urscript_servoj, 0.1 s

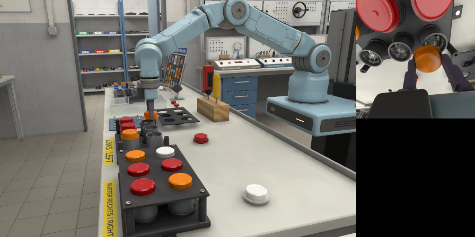R joints -6 60 4 60 -24 71 -10, 727 87 102, 1 -1 -100, 1 -100 1, 43. Torso joints 522. Base. Camera 831 952 335, -21 -94 -28, -97 23 -3
servoj([-0.1021, 1.0530, 0.0663, 1.0387, -0.4152, 1.2318, -0.1784])
rq_move(101)
set_torso([0.522])
set_base([0.000, 0.000, 0.0000])

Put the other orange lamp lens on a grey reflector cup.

servoj([-0.0774, 1.0830, 0.0645, 0.9944, -0.4199, 1.2459, -0.2107])
rq_move(128)
set_base([0.000, 0.000, 0.0001])
